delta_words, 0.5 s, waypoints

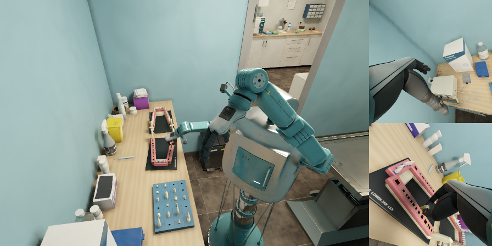R -103 985 1102, 1 94 34, -100 1 1, 3, tips 15 34 124, 16 59 126, 6 44 67. L 94 415 447, -5 100 -5, 68 8 73, 96, tips 15 12 123, 21 -106 124, 4 -106 125. Base. Camera 1108, 0 58 81, 100 1 0

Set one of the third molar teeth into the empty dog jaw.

R down 18 away 119 cw 5 close 2t501504499i500497499m500500501 L near 1 B500500500
